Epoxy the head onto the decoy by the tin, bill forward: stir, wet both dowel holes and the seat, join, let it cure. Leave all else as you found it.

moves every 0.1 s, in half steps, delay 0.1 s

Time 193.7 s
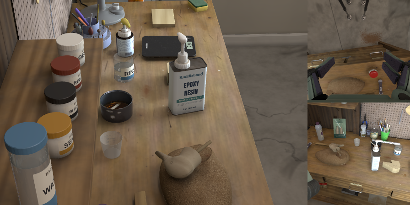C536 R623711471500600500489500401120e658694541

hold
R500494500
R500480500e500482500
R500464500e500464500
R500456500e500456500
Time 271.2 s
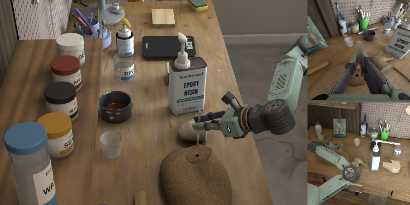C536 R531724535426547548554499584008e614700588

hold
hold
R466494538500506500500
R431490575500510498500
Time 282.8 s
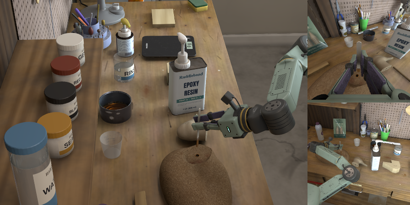C536 R531724535426547548554499584008e614700588

hold
R466494536500504500500
R431490575500508500500
R413496595498510498500
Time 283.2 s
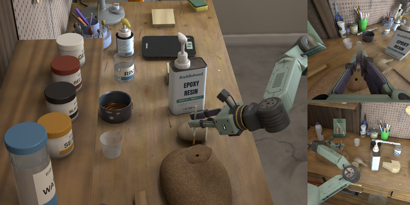C536 R526723540427547550556499583008e614700588

R415504593498510500500
R413506593500510502500
R413506593502510502500
R413506595500510500500
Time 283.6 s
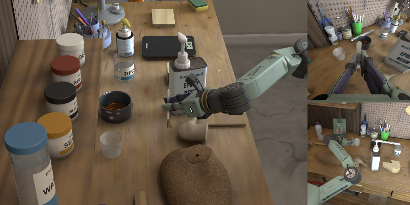C536 R508724560432549555562499578008e613704590

R413504595500510500500
R415502591500510502500
R413502593502510502500
R413502593502508502500
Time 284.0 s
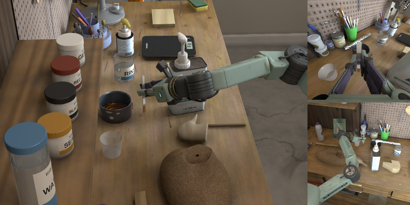C536 R489724580437549560569499573008e607708587

R417502589502508504500
R427512579502508504500
R439526567502508502500
R454542548502506502500
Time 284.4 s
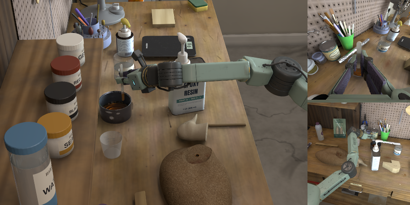C536 R472726597441549565573499568008e597712578

R470558532502504502500
R482572520502504502500
R488578512500504502500
R494558504
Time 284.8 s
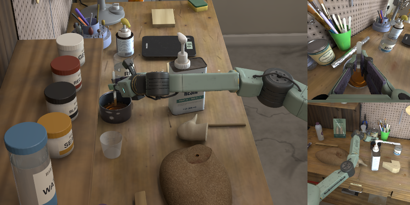C536 R467739604443548567576499565008e591720573

R498532502
R502512500
hold
R500502500
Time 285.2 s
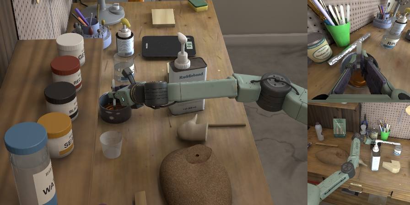C536 R466746604443547567576499565008e590724574

R498492498502498496500
R492450488510486480500
R488406478520472462500
R498402464524462452500
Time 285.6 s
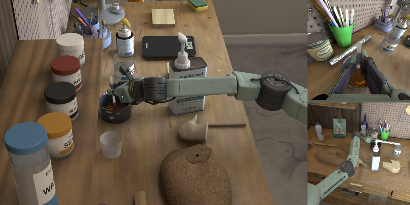C536 R465739603443549566571488570008e590721572

R512434458524460452500
R528474454526458452500
R542502448528454450500
R554518444526452452500
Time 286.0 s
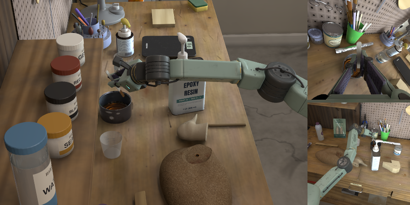C536 R469727593444558559537454581008e590711568

R560522443524452454500
R567526441526450454500
R573528441526450456500
R580528443524448456500e546490542
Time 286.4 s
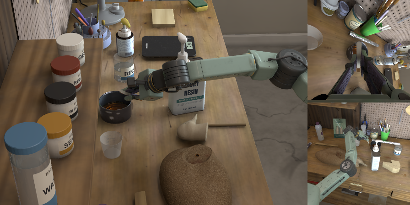C536 R482732581444565551489433573008e599706578

R584526447522448458500e544502544
R590526449524446460500e550498544
R596526451524444462500e550506544
R600524455522442464500e552514544
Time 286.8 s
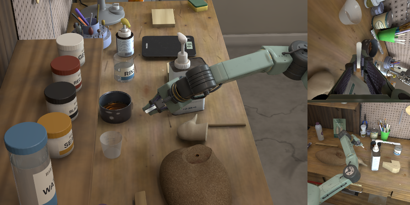C536 R500737570446573542445431547008e610704588

R602522461522442466500e558508541
R606520465524440468500e566498537
R608516471522440470500e570494533
R610514477522440470500e574498533
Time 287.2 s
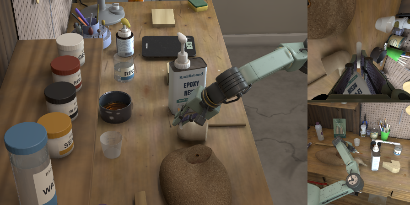C536 R522742562447579532418443505008e623705597

R610512481522438472500
R608510487520436474500
R608508493520434476500
R606506499520436480500
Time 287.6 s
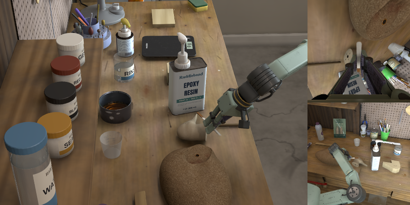C536 R546744558450584522418462457008e640706604

R602506503520436482500
R594506507518436484500
R584506511516438486500e588536511
R560516515514446488500e570534507
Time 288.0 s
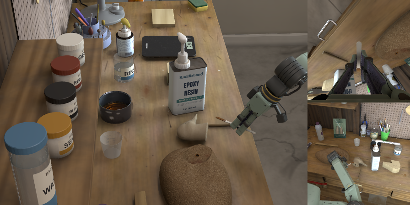C536 R567745559453587511445480419008e660712609

R534528518512456492500e544544508
R508542520508466494500e520548508
R488550522506474496500
R476554520506480498500
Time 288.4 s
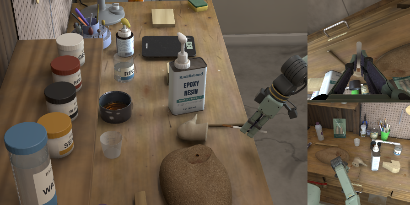C536 R573752563455589504471489405008e671721611

R476552518506484500500
R484532510504490500500
R496510504
hold
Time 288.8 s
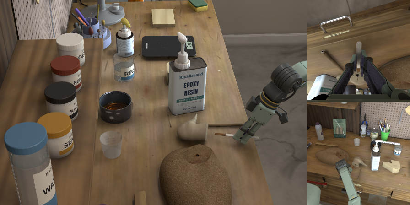C536 R569761566456590502481493402008e670728612

R500500500
hold
hold
hold
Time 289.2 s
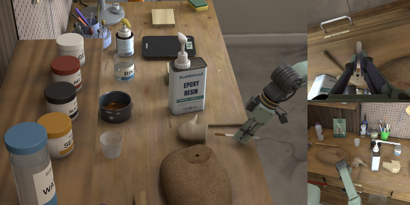C536 R569761566456590502481493402008e670728612

R488496504
R476492508498500500500
R476494508
R480498506
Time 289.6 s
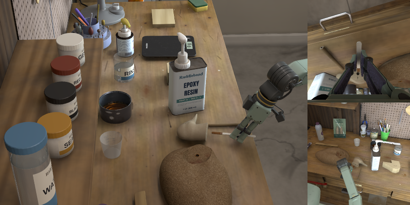C536 R566760567456590501481492402008e668727612

R482500504
R484500504
R490500500
R496500498
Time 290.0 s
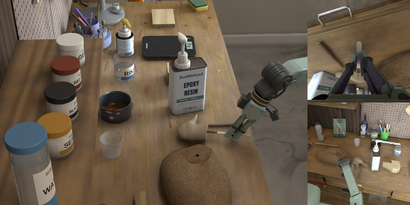C536 R562760568456590501481492402008e665727612

R498498498
R500496500
R500496502
R500498504
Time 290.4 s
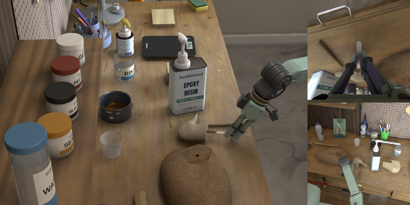C536 R562759568456590501481492402008e664727612

R500502504
R500506504
R500506500
R500506498
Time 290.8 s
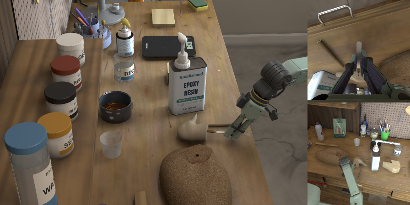C536 R562760569456590501481492402008e665727612

R500504496
R500502496
R500498496
R498496498
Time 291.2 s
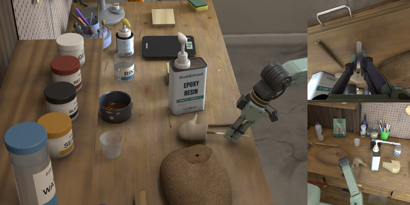C536 R562760568456590501481492402008e664727612

R494496500
R488498502
R490498502
R496496504
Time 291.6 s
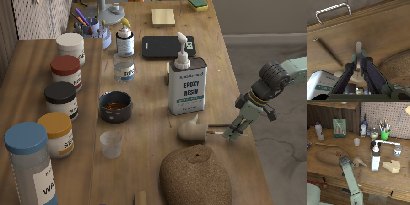C536 R560760568456590501481492402008e663727612

R502496504
R502498504
R502502502
R500506502
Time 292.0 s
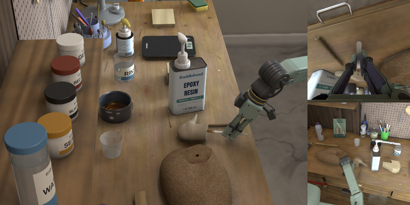C536 R560759569456590501481492402008e663727612

R500508500
R500506498
hold
R500500496
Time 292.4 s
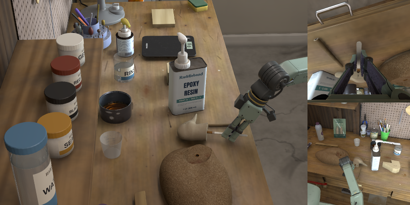C536 R560760569456590501481492402008e663727612

R498498496
R498496498
R492496502
R488498502
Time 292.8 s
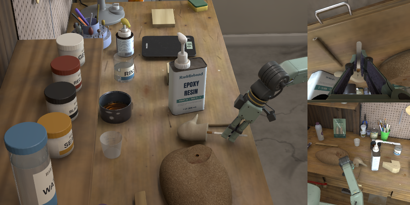C536 R560760568456590501481492402008e663727612

R492498502
R498496502
R500494504
R500498504
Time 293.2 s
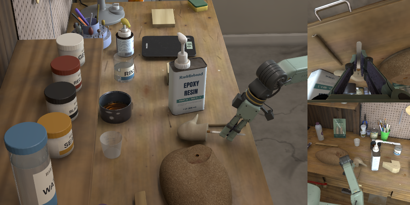C536 R558759569456590501481492402008e661726612

R500504504
R500506502
R500506500
R500506498
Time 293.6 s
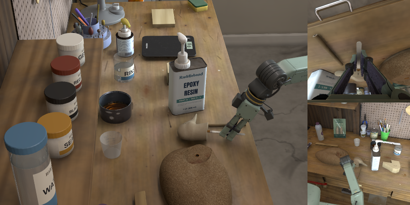C536 R558760569456590501481492402008e662727612

R500504496
hold
R500498496
R500494498
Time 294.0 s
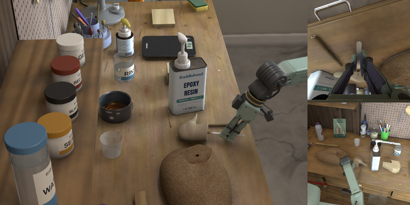C536 R558760569456590501481492402008e662727612

R500496502
R500498504
hold
hold
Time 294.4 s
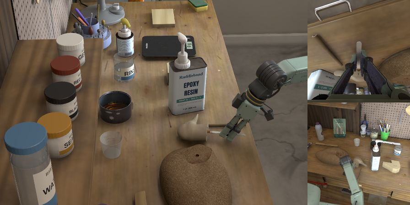C536 R558760569456590501481492402008e662727612

R502500500
R506500498
R516500496
R528500494
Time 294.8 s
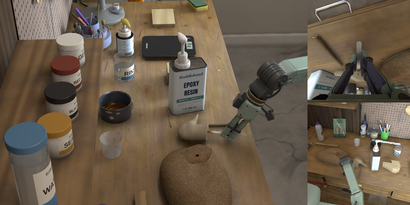C536 R559760569456590501481492402008e662727612

R534498494
R534498492
R530502488
R526508484
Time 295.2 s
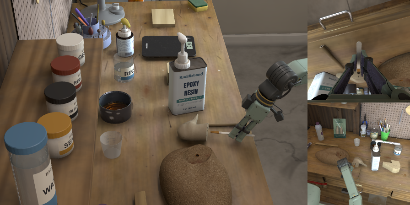C536 R566759567455589501481492402008e668727612

R514506488
hold
hold
hold
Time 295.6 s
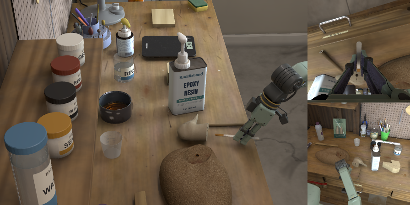C536 R569760565456590501481492402008e670728612

hold
R522454482496518500500
R538414466490536502500
R516418464488548506500
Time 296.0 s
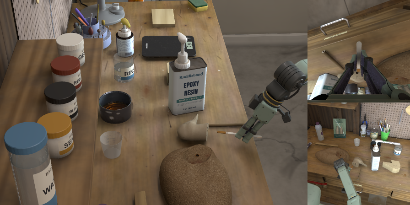C536 R571754563455589503472490404008e670725611

R474450472484554508500
R434476481482562510500
R410490487480566512500
R398496493480566516500
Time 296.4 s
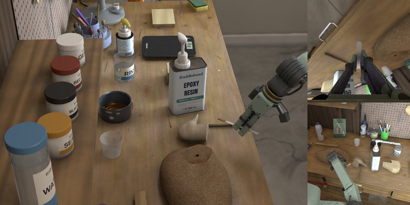C536 R564745557454588512437477426008e662710609

R392496499480568520500
R392494505480566522500e400504479
R390492511480566524500e398520479
R390492517480564524500
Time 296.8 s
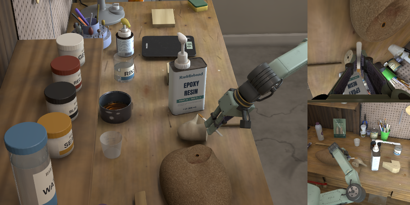C536 R541743557451584523414459469008e641704603

R390488523480562526500
R390486529478562530500
R390484535478562532500
R394482541478560534500
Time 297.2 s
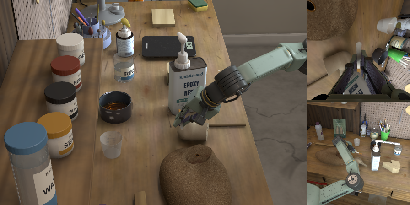C536 R517741562449579533421442518008e622705596

R398480545478558536500
R402478549478558536500
R406476553478556538500
R408476557476556542500
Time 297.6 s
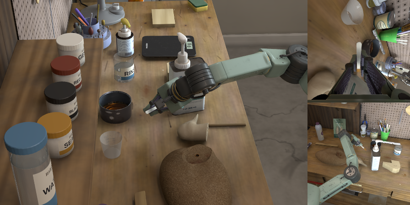C536 R496736572447573543453432557008e608708588

R415476561476556544500
R423476563476554544500
R429476563478552544500
R437478563478548546500
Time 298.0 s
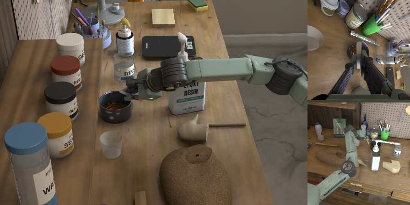C536 R478731584446566552502439579008e597711578

R443480563476548548500
R453492558476546548500
R464506552478542548500
R480530544480538546500
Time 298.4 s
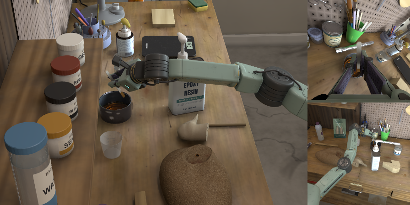C536 R466728596445557560547462580008e588714567

R492552538480534544500
R504572530482530540500
R510578522484526534500
R508558512490516522500
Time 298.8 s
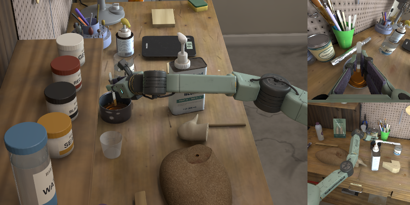C536 R465740603443549567573492568008e588723571

R504532504
R502514500
hold
hold
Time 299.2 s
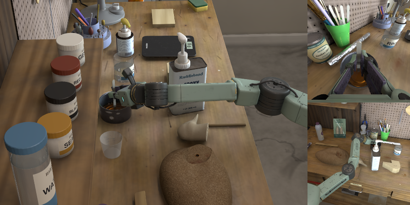C536 R466746604443547568576499564008e590728574

R498494500500498496500
R492450490510484478500
R488408480518474464500
R492424480512480472500
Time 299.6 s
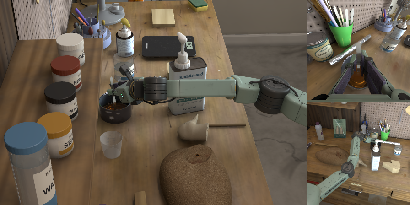C536 R465739603443549566571488570008e589725573

hold
R498502502
hold
hold
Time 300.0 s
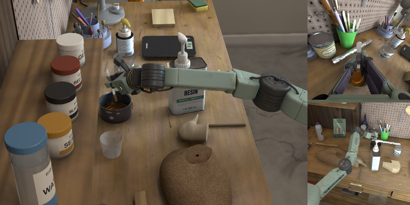C536 R464733602444552564565480573008e587719568

hold
hold
R506478482512482480500
R514458464522466460500
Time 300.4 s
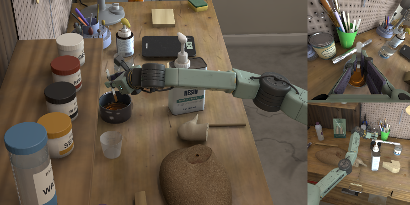C536 R464733601444552564564479574008e587719568

R530468450526458452500
R542502446524456452500
R552520446524454452500
R560522443524452454500
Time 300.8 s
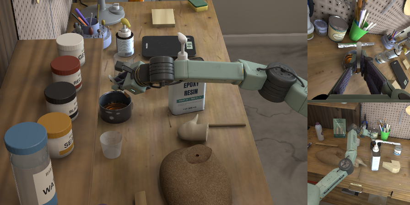C536 R472729590444560557525447581008e591713571

R567524441524452456500
R573526441524450456500
R580528443524448456500
R586526445524446458500
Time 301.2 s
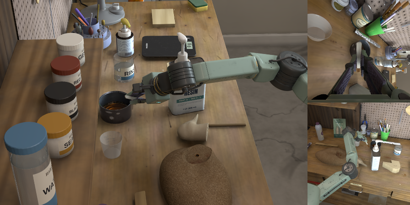C536 R486734578445567549477431569008e601710581

R590524447522446460500
R594524451522446462500
R598524455522444464500
R602520459522442466500
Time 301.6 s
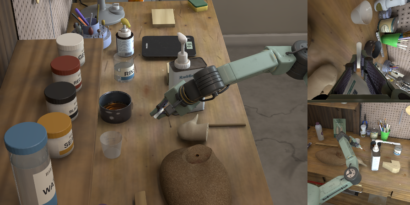C536 R506739567446574540436433538008e613705590

R608520463522440466500e562510541
R608516469520440470500e560528543
R608514475520440472500e566522539
R610512481522438472500e574512535
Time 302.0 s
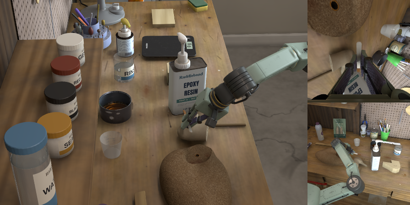C536 R529742559448581529415448493008e626706599

R608510487522438476500
R608508491520436478500
R606506497518436478500
R604504501518434480500
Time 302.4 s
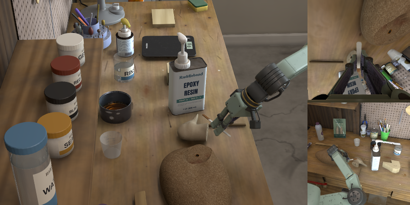C536 R552744557451585519422466447008e644709606

R596504507518436484500e594528517
R584508511518438486500e586530511
R560516515514446490500
R534528518510456492500
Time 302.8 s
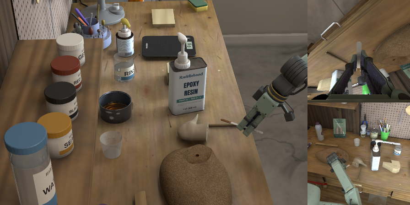C536 R571745558454588509453484413008e663715610

R506540520508468494500
R488550518506476496500
R478556520506480498500
R476554520504482498500
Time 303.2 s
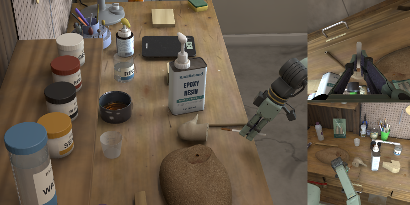C536 R572755562456590503474490404008e669725612

R484532512502490500500
hold
R500500500
hold
